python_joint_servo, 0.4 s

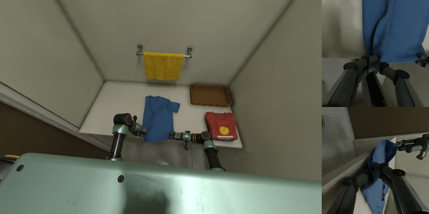R joints -10 2 81 69 -75 -104, 364 -44 38, 12 89 -44, 6 44 90, 0, tips 0 -6 146, 12 1 146, -12 6 148. L joints -12 -3 110 15 -95 98, 360 150 62, 4 -31 -95, 12 -94 31, 0, tips 0 6 145, 12 -4 146, -12 -5 147. Torso joints 842. Base. Head 5 57. Camera 122 6 790, 54 5 -84, 9 -100 0
right.servo_j([-0.174, 0.037, 1.422, 1.205, -1.315, -1.810])
right.gripper.move(0.000)
right.move_thumb(0.000, -0.006, 0.146)
right.move_index(0.012, 0.001, 0.146)
right.move_middle(-0.012, 0.006, 0.148)
left.servo_j([-0.210, -0.059, 1.918, 0.261, -1.664, 1.710])
left.gripper.move(0.000)
left.move_thumb(0.000, 0.006, 0.145)
left.move_index(0.012, -0.004, 0.146)
left.move_middle(-0.012, -0.005, 0.147)
torso.move(0.842)
base.move(0.000, 0.000, 0.000)
head.move(0.087, 0.995)

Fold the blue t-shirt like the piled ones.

right.move_thumb(0.000, 0.025, 0.126)
right.move_index(0.012, -0.021, 0.133)
right.move_middle(-0.012, -0.021, 0.133)
left.servo_j([-0.212, -0.079, 1.871, 0.304, -1.616, 1.696])
left.move_thumb(0.000, -0.022, 0.126)
left.move_index(0.012, 0.019, 0.133)
left.move_middle(-0.012, 0.019, 0.133)
